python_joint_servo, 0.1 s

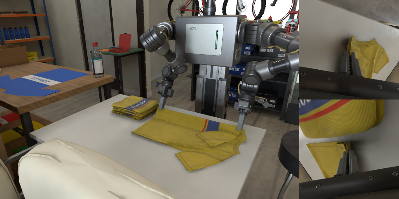R joints 93 -15 -143 137 -78 -49 160, 368 -137 52, 47 -1 -88, -88 2 -47, 4. L joints 84 47 -126 139 -59 -60 81, 385 296 52, 47 -1 -88, 88 -2 47, 4. Torso joints 726. Base. Camera 1351 452 560, -77 -52 -37, -55 83 -3
right.servo_j([1.615, -0.263, -2.504, 2.399, -1.356, -0.861, 2.798])
right.gripper.move(0.004)
left.servo_j([1.464, 0.819, -2.202, 2.433, -1.025, -1.053, 1.406])
left.gripper.move(0.004)
torso.move(0.726)
base.move(0.000, 0.000, 0.000)

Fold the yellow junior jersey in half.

right.servo_j([1.575, -0.314, -2.545, 2.394, -1.386, -0.880, 2.881])
right.gripper.move(0.005)
left.servo_j([1.411, 0.833, -2.193, 2.431, -0.997, -1.099, 1.365])
left.gripper.move(0.002)
